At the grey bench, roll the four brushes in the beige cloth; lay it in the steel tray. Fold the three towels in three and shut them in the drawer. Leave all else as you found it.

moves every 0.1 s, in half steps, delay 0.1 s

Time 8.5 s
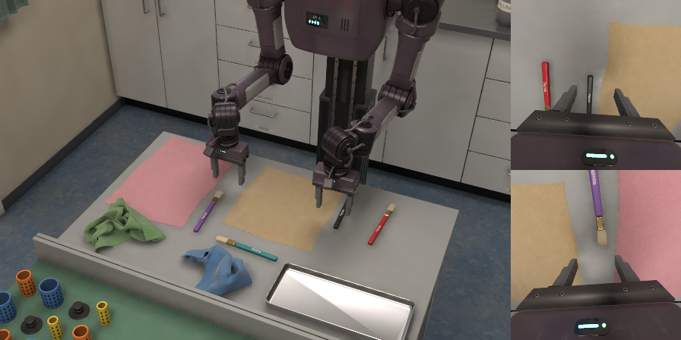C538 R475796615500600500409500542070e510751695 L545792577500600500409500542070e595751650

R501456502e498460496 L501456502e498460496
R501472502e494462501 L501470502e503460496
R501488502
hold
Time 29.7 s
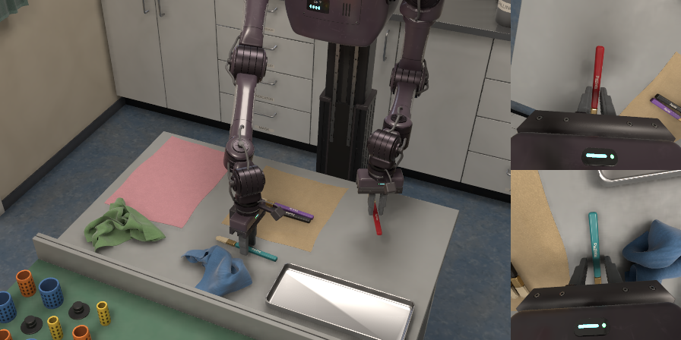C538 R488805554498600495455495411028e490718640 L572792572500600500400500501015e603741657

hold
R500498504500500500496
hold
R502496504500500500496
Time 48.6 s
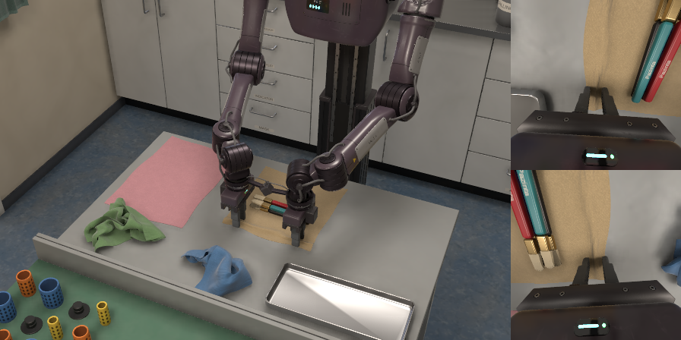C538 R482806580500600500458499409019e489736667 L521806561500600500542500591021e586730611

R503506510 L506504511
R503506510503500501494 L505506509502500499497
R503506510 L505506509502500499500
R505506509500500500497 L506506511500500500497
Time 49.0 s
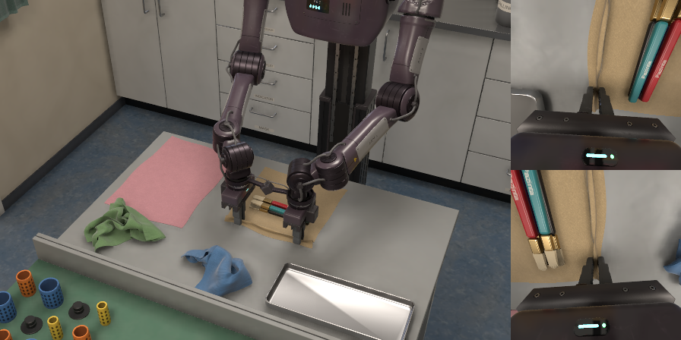C538 R483806581500600500458500409009e490736668 L522806562500600500542500591011e587731612

R506506511 L506504511
R504506511500500500497 L506504511502500499497
R504506511 L506506511
R503506510
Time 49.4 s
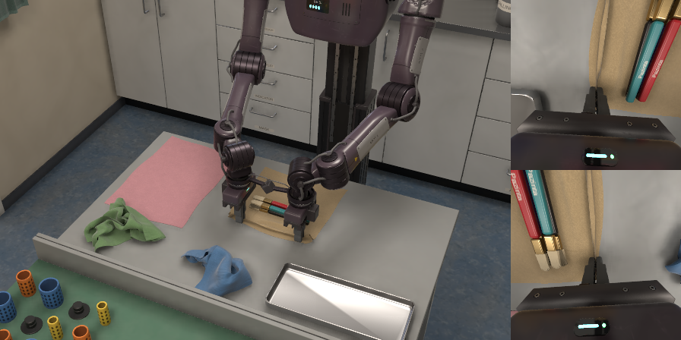C538 R483806582500600499458499409002e490737669 L522806563499600500542500591002e588732613

hold
R501508506502500499497
hold
R501506506
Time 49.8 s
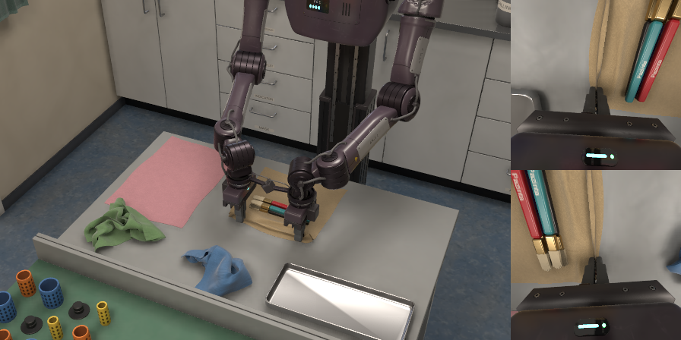C538 R483806582500600499458499409002e490737669 L522806563499600500542500591002e588732613

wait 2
R502494508499500503500 L508492510497500499500
R503482510497500504500 L509480513494500501500
R503472510493500504500 L508472514492500502500
R504470511490500503500 L508472514490502503500
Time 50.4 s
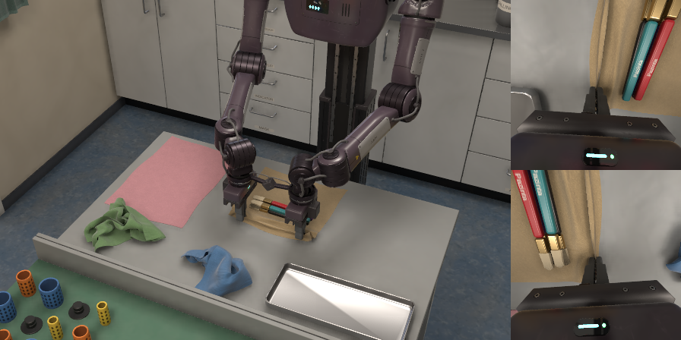C538 R484805583499600498458498409002e491738671 L523805564499600498542502591002e590734616

R506474515488498507500 L509474516487502505500
R505476518486500508500 L510474518486500508500
R507478521483500507500 L511478519484500509500
R511480524483500507500 L512480521483500507500
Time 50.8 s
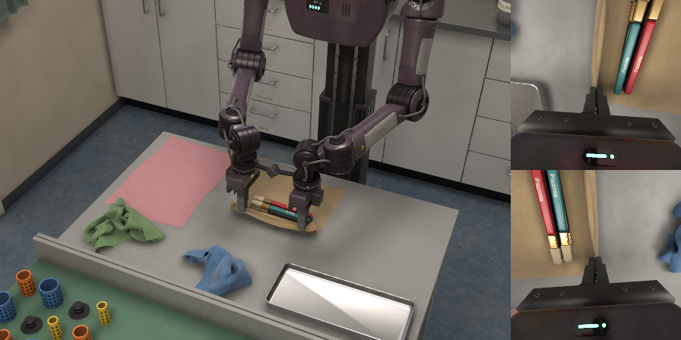C538 R485800585495599491458489410002e490740680 L524800567496599490543511590002e597737620

R512484525484500509500 L513484523483500507500
R512486525482500510500 L512488525482500508500
R512490525482500508500 L513490527480500509500
R513492527482500508500 L513492527480500509500
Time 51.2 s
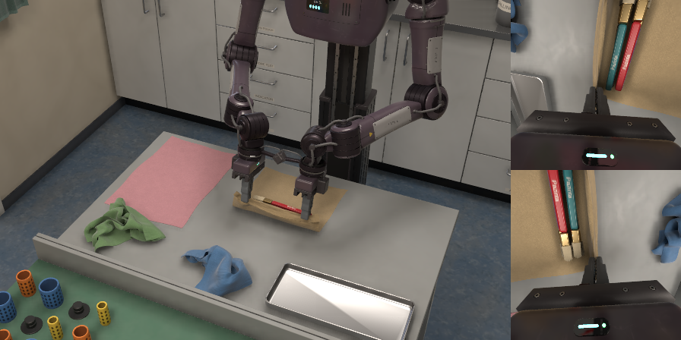C538 R487795591488597477459474412002e483740692 L527795572489596476541526587002e610737621

R513496527480500509500 L513496527482500510500
R513500527480500509500 L513500527482500510500
R513506527480498509500 L511504528480500509500
R515510526480498509500 L511508528480500509500
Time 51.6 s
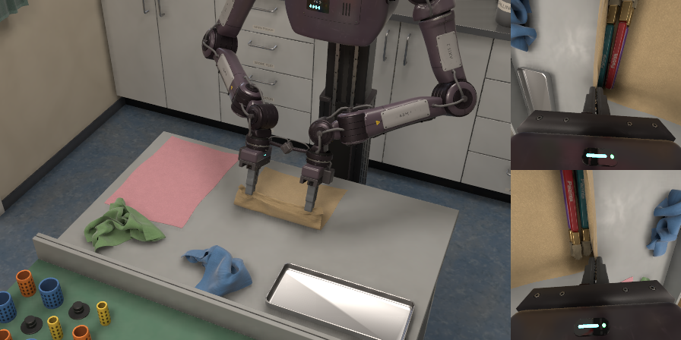C538 R490795596482591463461459418002e466733700 L529794578483591462539541582002e625730614

R514514525478500510500 L510514526479500512500e513452440
R511514524480500509500 L513516523479500512500e495462450
R503510519488500507500 L512510514485500506500
R503504510495500503500
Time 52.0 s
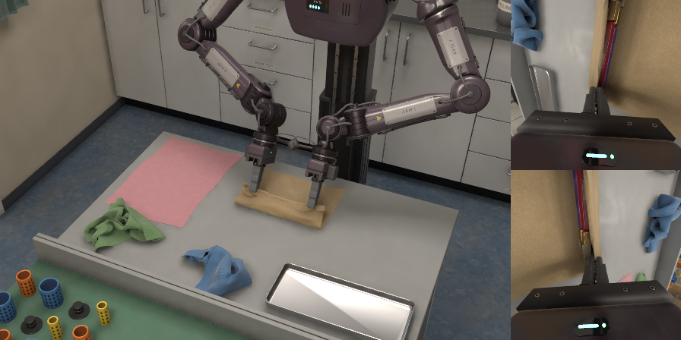C538 R492797601476583449465444425002e451724695 L532797583476583449535557575002e629720601

R502500504
hold
hold
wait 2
L503502501
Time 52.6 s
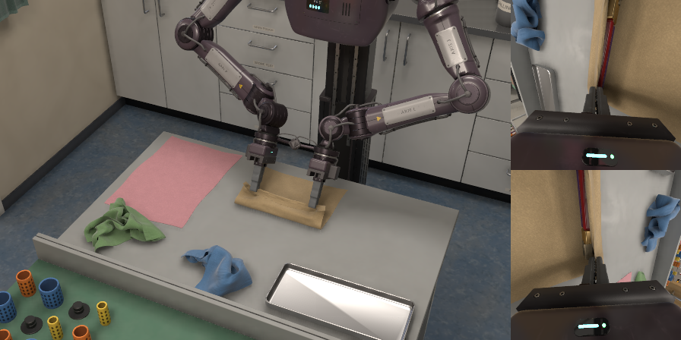C538 R493798602475581447466442426002e450723694 L532797584476581447535558573002e628719600

hold
L502500504
hold
L501498502
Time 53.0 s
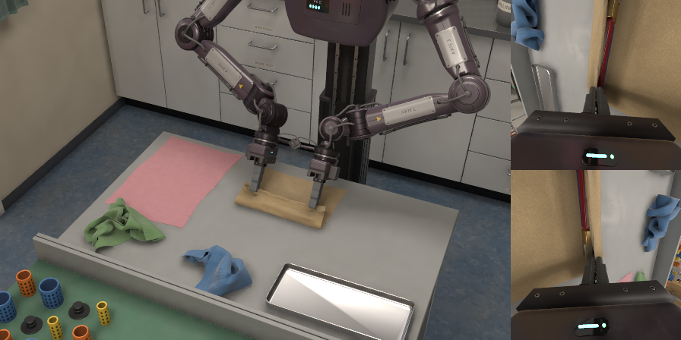C538 R493798602475581447466442426002e451723694 L532798584476581447534558573002e628719600

hold
R502498504500500500510 L501498502500500500510
R503498505500500500507 L503498505500500500508
R501500506500500500515 L504500507500500500515
R501500506 L503500505
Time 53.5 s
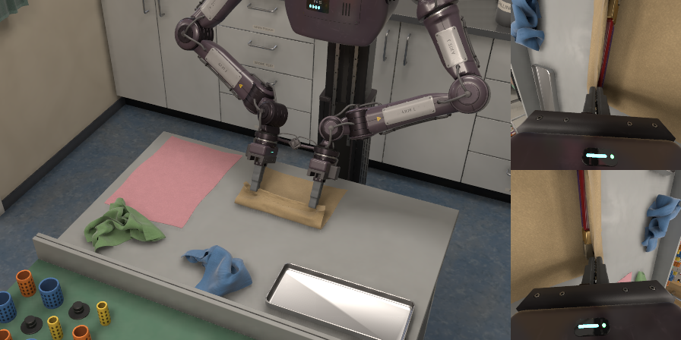C538 R493798603475581447466442426002e450723694 L532798584476581447535558574005e628719600

R504498507498500501522 L503498505500500500516
R506498506 L501498506
R504500507500500500508 L502500508498500501522
R504500507
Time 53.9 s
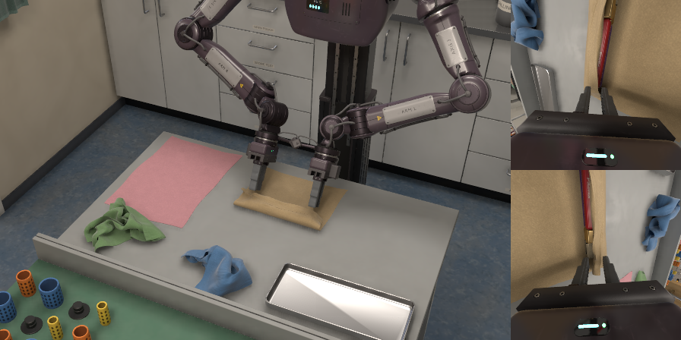C538 R493798604475581447466441426025e450722694 L533798585476581447535558574026e628719600

L502498504
L502498504
hold
hold
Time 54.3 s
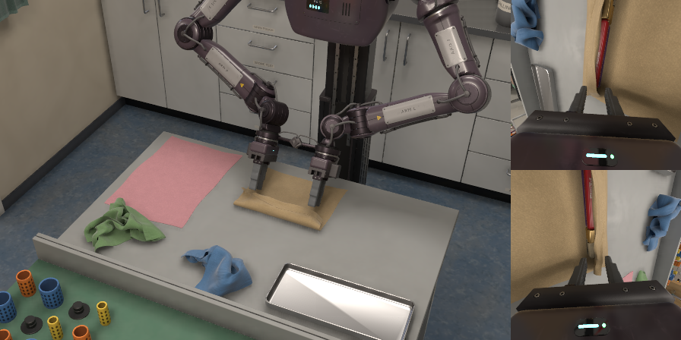C538 R493798604475581447466442426033e450722694 L533798586475581447534559573034e628718599

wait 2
R509484500511500494520 L496484505510500497520
R512468498521500488522 L492470507518500492525
R511470499525500488500e562546539 L494476506522500490500
R508480498528500489500e596562529 L494488501520500491528
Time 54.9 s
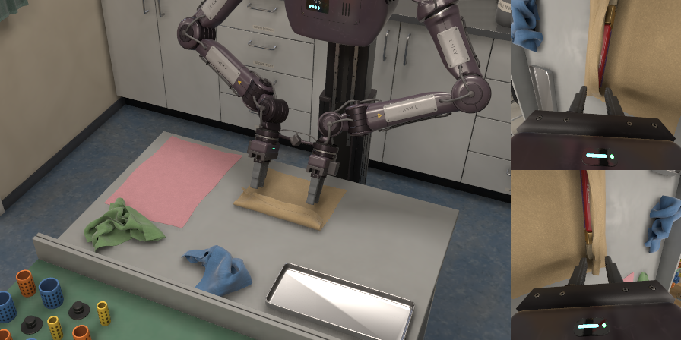C538 R495795603479586454463449422033e453725699 L532795586478585452536553577034e630722604

R506486494529500486500e629568514 L494494497520500491500
R503492494529502486500e645560493 L492496493518500492518
R502494492530502488500 L491498491518500490500
R505494493528500489500 L490498490519500489503
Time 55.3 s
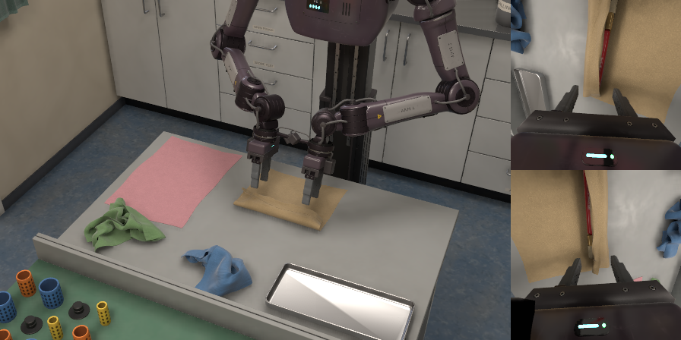C538 R496792602488596473459471414055e479738702 L530793586483593466539538584065e626733622

R507494492527500487500 L489498492520500491500
R507494492527500487500 L490498494518500492500
R506494494517500493500 L494498497511500494500
R504496498505500497500e506500490
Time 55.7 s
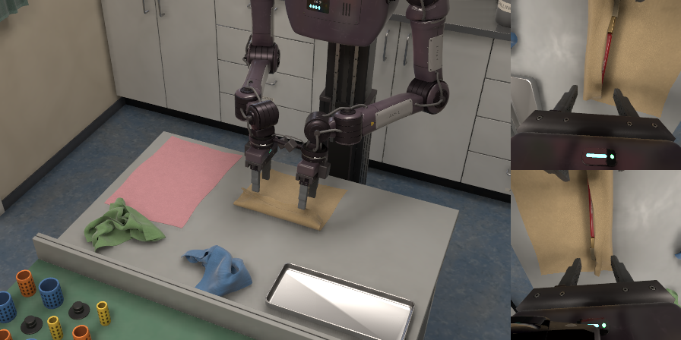C538 R498791601498600495457494410055e503742690 L528793584490598481541522588068e610740635

Re490500508 L501496502
hold
R501498502504500500500e498500492 L498498501504500498503
R504500498517500493500e515498464 L495500496511500494500
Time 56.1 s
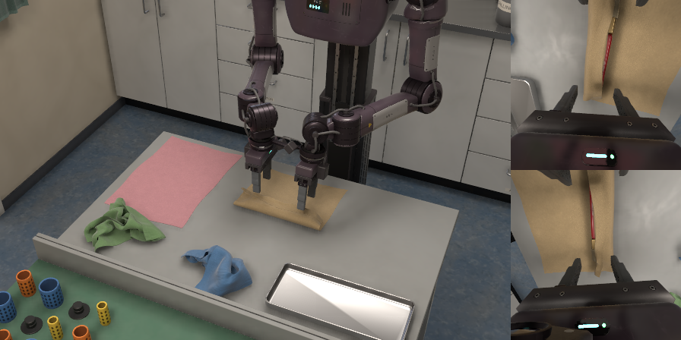C538 R498790600499600497457497410055e504741690 L528793584491598482542520589068e608741636

R506498494520500491500 L494500497512500493500
R505498497511500494500
Re490500499 L500498500
hold
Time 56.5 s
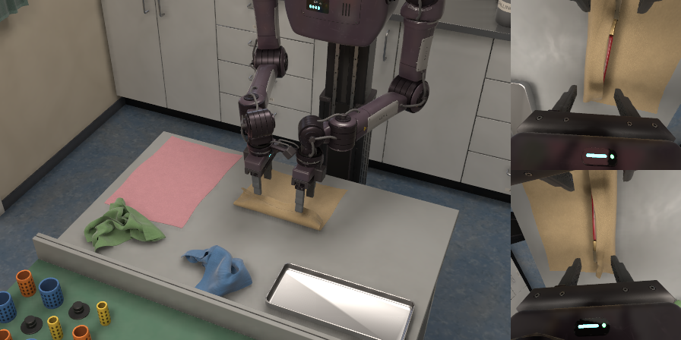C538 R499791599504600508457509410055e507741684 L527793583495599489542512590071e600741639

R500496504500500500497e486500499
R503498501511500496497e495498475 L498502501504500498500
R505500497520500491500 L495504496508500498500
R505502497516500491500e500494463 L495504496508500498500
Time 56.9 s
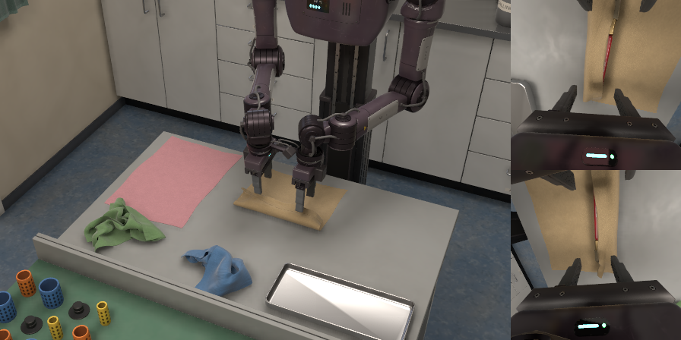C538 R499790600505599512457513410055e505741684 L527793583495599489542512590071e599741639

hold
R502498504
R503498505508500498500 L502500504502500499500
R505500502518500492500 L498506501505500497500
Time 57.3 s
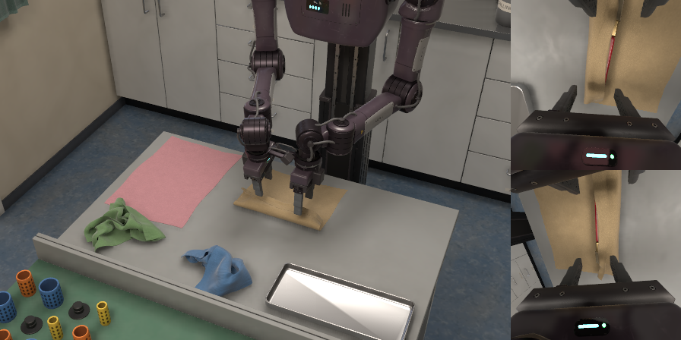C538 R500791599509598519458521412052e505740680 L526794582496600493542508590071e596741639

R506502499518500492500e493490458 L496506497505500497500
R504500498509500495500 L496504497504500498500
Re484498493
hold
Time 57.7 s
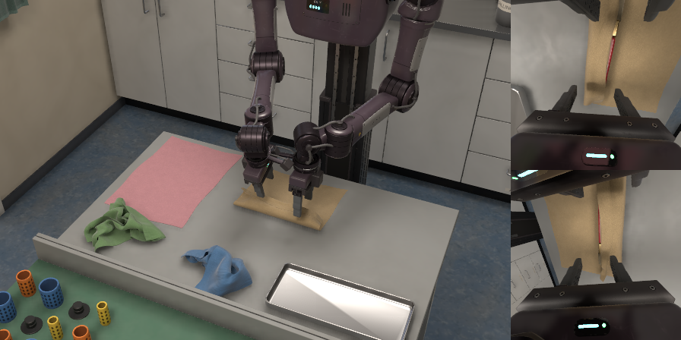C538 R501791599514595529460532414052e504739673 L525795582498600497543504590071e593741639

R501498506502500499497e484496488 L503498505500500500500
R504502503513500495500e489490467 L500506500504500498500
R504506500520500491500 L498512496507500496500
R504502500514500492500
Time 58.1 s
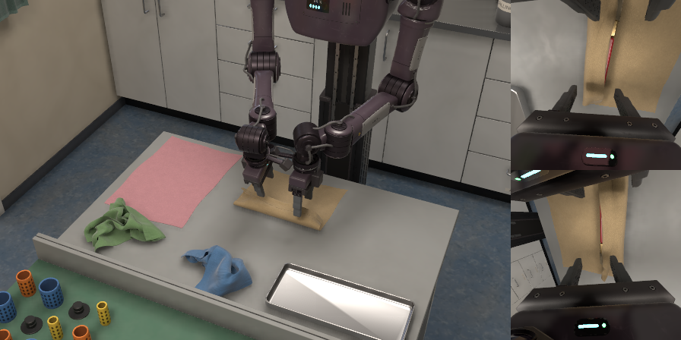C538 R501791600516593533460536416052e501738671 L525796582499600498543503590071e592740638

R503498501505498497500 L500500500502500499500
hold
hold
hold
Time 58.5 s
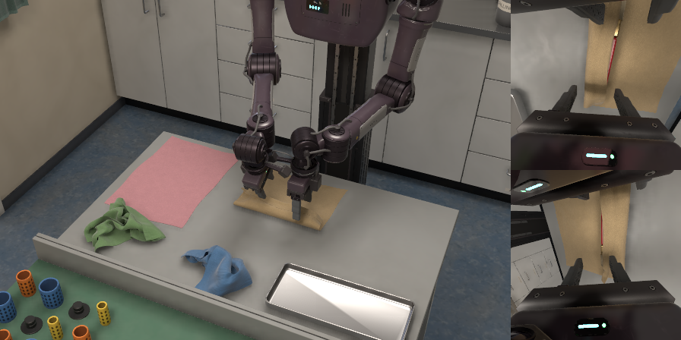C538 R501792599519590540462544418049e502737667 L525797582500600500543500590071e590740638

hold
hold
hold
hold
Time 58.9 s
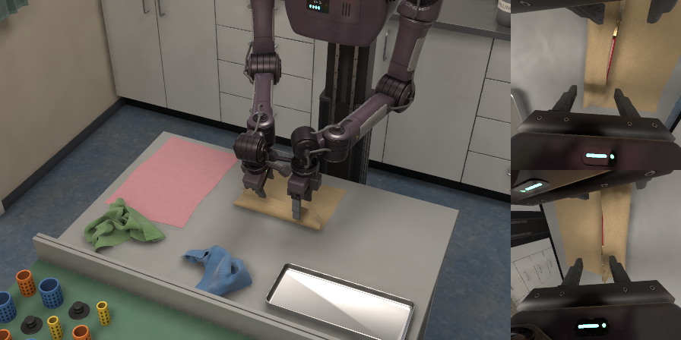C538 R501792599518590539462544418049e502737667 L525797582500600500543500590071e590740638

hold
hold
R499500503
R497500504
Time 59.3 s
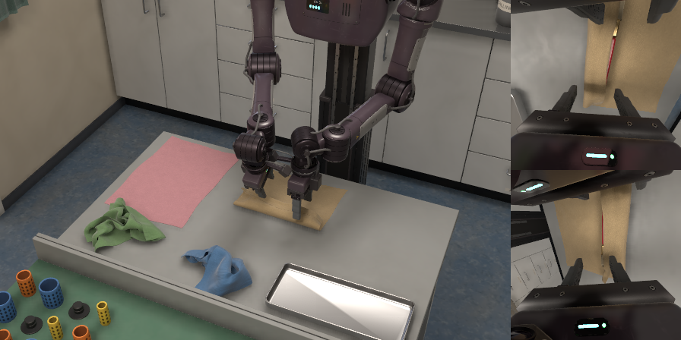C538 R502792599518590539462543418049e502737667 L525797582500600500543500590071e590740638

hold
hold
L499500503
L499508503
L501518502
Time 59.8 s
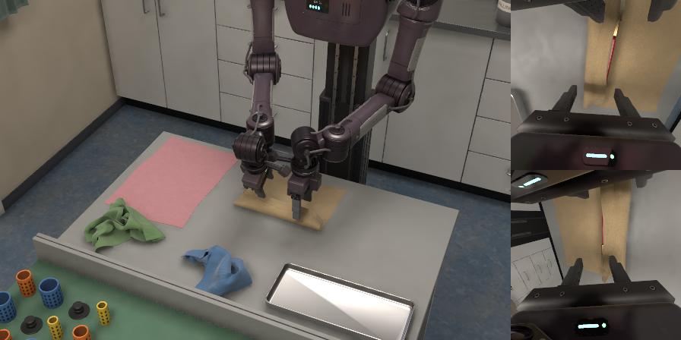C538 R501792600518590539462543418049e501737667 L525797582500600500543500590071e590740638

L501524502
L499524503
L501524502500498500500
L501522502
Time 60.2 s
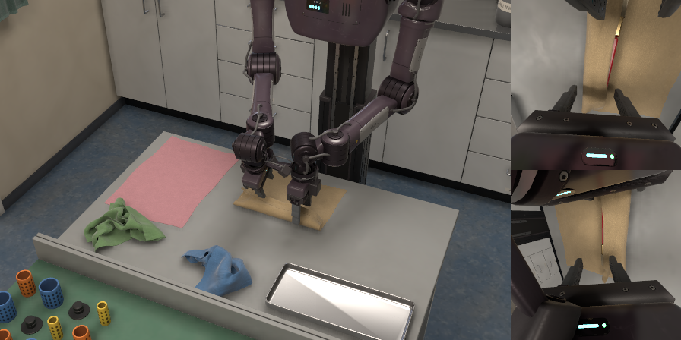C538 R501792600518590539462543418049e501737667 L525802582500600500543500590071e592740635

L500512500
hold
hold
hold
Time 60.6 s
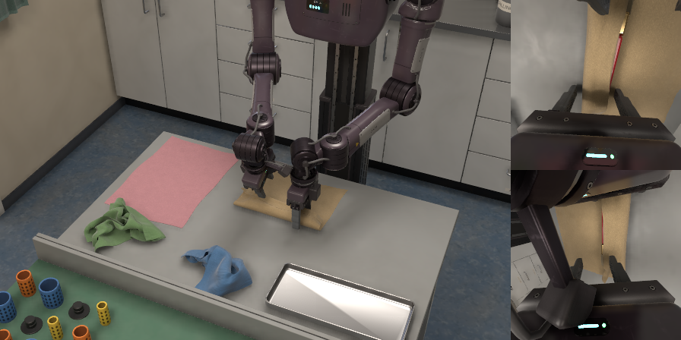C538 R501792600518590539462543418049e501737667 L525805582500600500542500591071e593740633

hold
L501500506498500501492
L502500508
L504500507500500500500
L503498505
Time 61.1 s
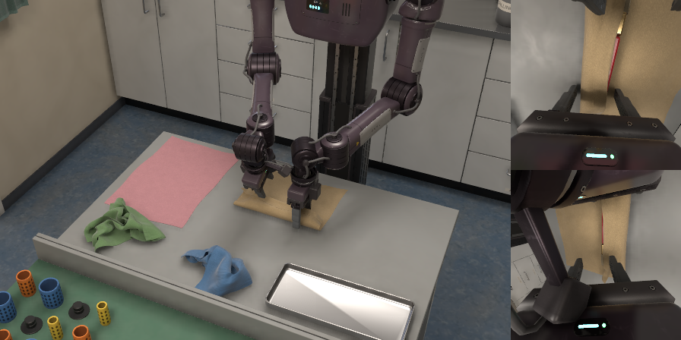C538 R501792600518590539462543418049e501737667 L525805582500600500542500591071e594740634

L503498505
L503498505500500500492
hold
L502500504500500500492
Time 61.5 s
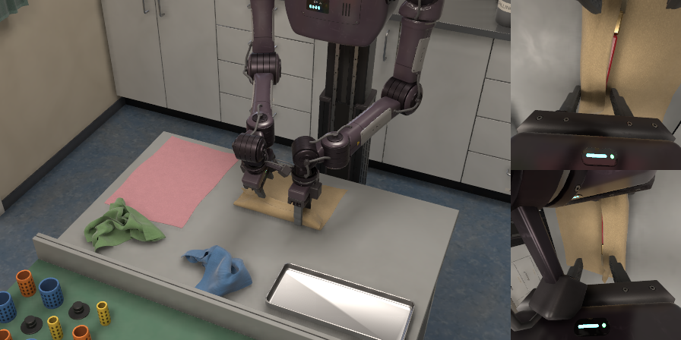C538 R501792600518590539462543418049e501737667 L526805583500600500542500591055e595740634

hold
hold
hold
L499498503500500500496
hold
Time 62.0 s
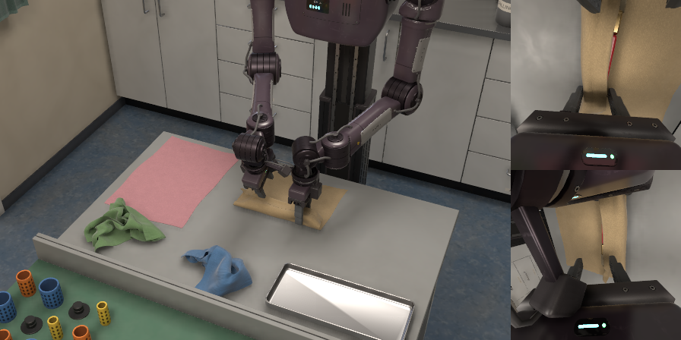C538 R501792600518590539462543418049e501737667 L526805583500600500542500591047e595740635

L500498500500500500496
hold
L501498502498500501496
hold
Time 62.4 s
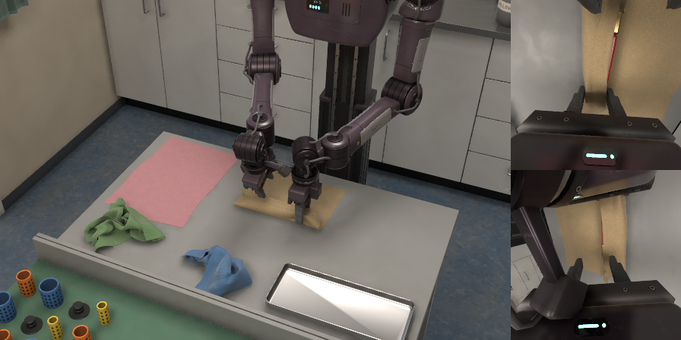C538 R501792600518590539462543418049e501737667 L526805583500600500542500591039e594740634

L501498502500500500496
hold
hold
hold
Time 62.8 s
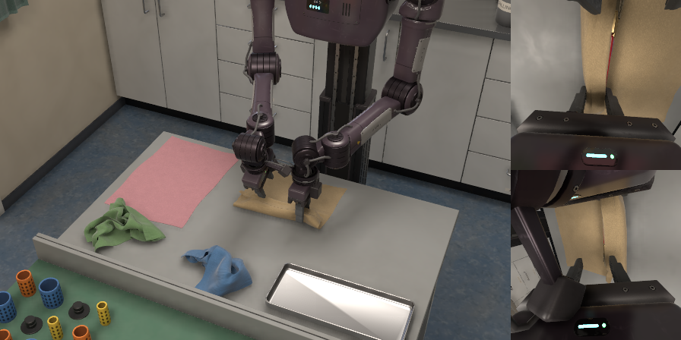C538 R501792600518590539462543418049e501737667 L526805583500600500542500591033e595740635

L502500504500500500496
hold
hold
L501502502
